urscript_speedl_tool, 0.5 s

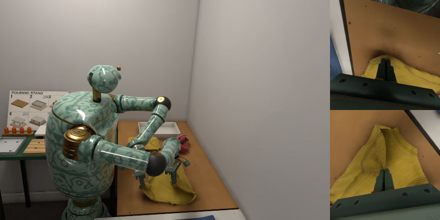R 103 812 1161, 14 99 2, -38 7 -92, 3. L -58 809 1111, 19 98 3, -14 0 99, 2. Base. Camera 878, 2 34 94, 100 -7 0

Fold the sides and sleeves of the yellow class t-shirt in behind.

speedl(in_tool([-0.021, 0.011, 0.047, 0.00, 0.00, 0.02]), a=5) # right
rq_move(245) # right
speedl(in_tool([0.000, 0.000, 0.000, 0.00, 0.00, 0.00]), a=5) # left
rq_move(255) # left
set_base([0.000, 0.000, 0.000])
